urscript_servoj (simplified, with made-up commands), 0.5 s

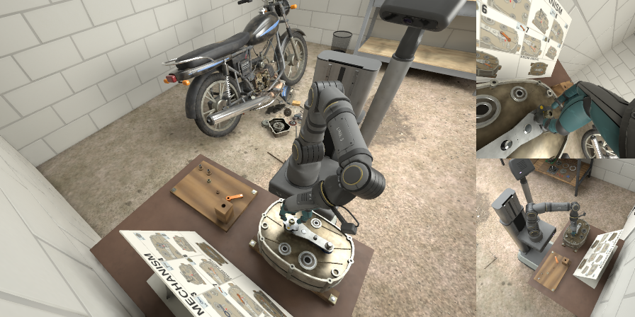R joints -47 1 -12 95 -39 93 103, 403 105 140, 2 -4 -100, 40 -92 5, 13, tips 12 21 104, 13 58 105, 5 36 62. Torso joints 351. Base. Camera 700 189 695, -52 -44 -73, -60 79 -6
servoj([-0.8191, 0.0138, -0.2017, 1.6537, -0.6726, 1.6223, 1.7921])
rq_move(213)
set_thumb([0.012, 0.021, 0.104])
set_index([0.013, 0.058, 0.105])
set_middle([0.005, 0.036, 0.062])
set_torso([0.351])
set_base([0.000, 0.000, 0.0000])

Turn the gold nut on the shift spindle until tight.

servoj([-1.0573, -0.4823, -0.5101, 2.0485, -0.6440, 0.9434, 0.6921])
rq_move(212)
